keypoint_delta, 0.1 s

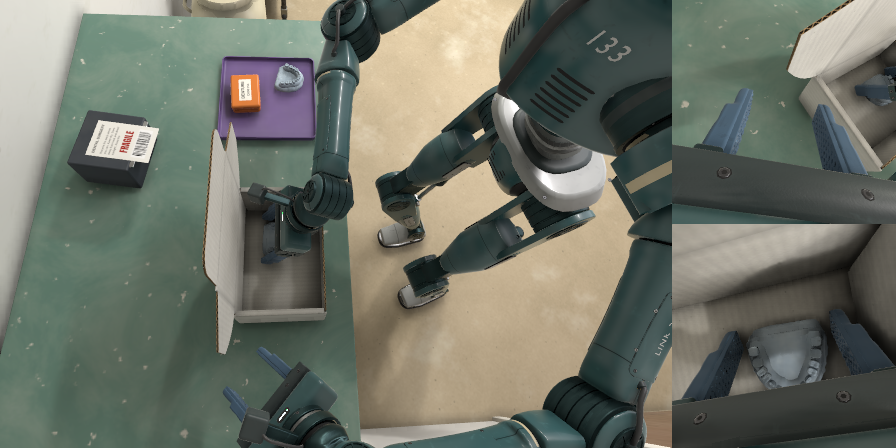R -70 725 253, -49 87 -2, -4 0 100, 78. L -70 585 5, -59 65 48, 63 -1 78, 54. Base. Camera 744, 8 93 36, 100 -8 0

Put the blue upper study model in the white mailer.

R501478500501500500501500500 L500500500 B500500500
